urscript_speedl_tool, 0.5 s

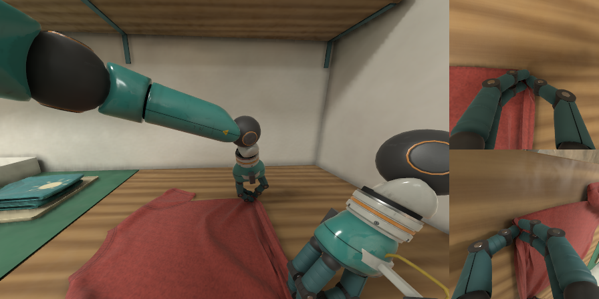R 111 262 149, -46 89 -4, -88 -46 -7, 0, tips 0 -16 143, 12 -1 144, -12 -2 144. L 85 259 428, 17 92 36, 98 -20 5, 0, tips 0 12 144, 12 0 144, -12 -2 145. Base. Head 18 14. Camera 287, 0 24 97, 100 0 0

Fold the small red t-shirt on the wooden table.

speedl(in_tool([0.000, 0.001, 0.000, -0.02, 0.00, 0.00]), a=5) # right
rq_move(194) # right
set_thumb([0.000, -0.020, 0.006]) # right
set_index([0.000, 0.029, 0.003]) # right
set_middle([0.000, 0.029, 0.002]) # right
speedl(in_tool([0.000, 0.000, 0.000, 0.00, 0.00, 0.00]), a=5) # left
rq_move(194) # left
set_thumb([0.000, 0.027, 0.006]) # left
set_index([0.000, -0.030, 0.003]) # left
set_middle([0.000, -0.030, 0.005]) # left
set_base([0.000, 0.000, 0.000])
set_head([0.00, 0.00])
